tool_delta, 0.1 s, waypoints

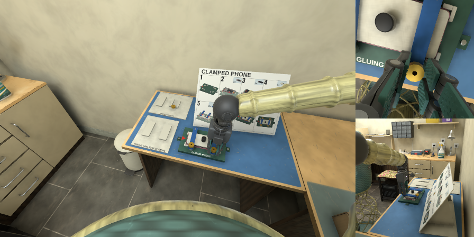R 158 556 365, 0 100 0, 96 0 -30, 22. Base. Head 0 46. Camera 621, 0 72 70, 100 0 0

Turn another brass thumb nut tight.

R500500500500500500510 B500500500 E503500
